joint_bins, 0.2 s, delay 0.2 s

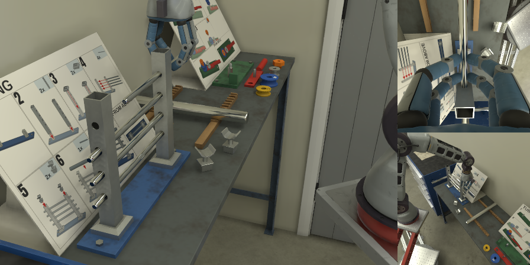R joints 55 18 103 0 59 164, 569 -419 231, 1 0 -100, -77 63 0, 6, tips 19 -10 146, 18 12 146, -18 12 146, -18 -11 146. Torso joints 419. Base. Camera 819 445 539, -30 -83 -47, -94 34 0

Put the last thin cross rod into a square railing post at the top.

128 128 128 128 128 128 16 128 127 128 128 128 128 128 128 128 128 128 128 128 128 128 128
